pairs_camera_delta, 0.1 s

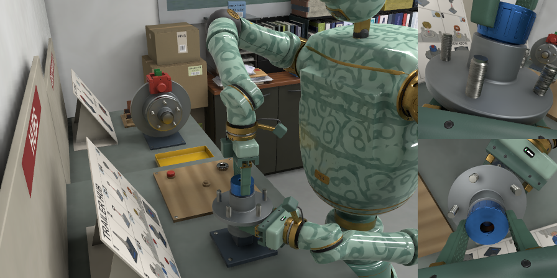R 76 102 950, 3 91 41, 19 40 -90, 53. L 82 179 984, -79 -20 57, 60 -35 71, 65. Base. Camera 664, -4 -91 -42

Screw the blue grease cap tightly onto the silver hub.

R: position x=+0 y=-1 z=+1 rotation rx=+0.8 ry=+20.3 rz=+9.2 grip=-10 | L: position x=-1 y=+1 z=+0 rotation rx=+0.0 ry=+0.1 rz=-0.4 grip=-10 | base forward=+0 left=+0 turn_left=+0.0
